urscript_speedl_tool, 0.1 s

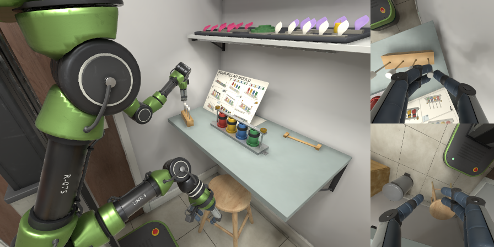R 26 624 370, 10 99 3, -87 8 48, 34, tips 0 -26 146, 12 25 146, -12 25 147. L -48 479 1123, -2 99 14, -13 -14 98, 2, tips 0 10 145, 12 -8 146, -12 -10 146. Base. Camera 1484, -4 52 85, 100 8 0

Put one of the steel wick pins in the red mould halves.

speedl(in_tool([0.000, 0.000, 0.000, 0.00, 0.00, 0.00]), a=5) # right
rq_move(187) # right
set_thumb([0.000, 0.000, 0.000]) # right
set_index([0.000, 0.000, 0.000]) # right
set_middle([0.000, 0.000, 0.000]) # right
speedl(in_tool([-0.005, 0.007, -0.091, 0.00, 0.00, 0.00]), a=5) # left
rq_move(255) # left
set_thumb([0.000, 0.000, 0.000]) # left
set_index([0.000, 0.000, 0.000]) # left
set_middle([0.000, 0.000, 0.000]) # left
set_base([0.000, 0.000, 0.00])
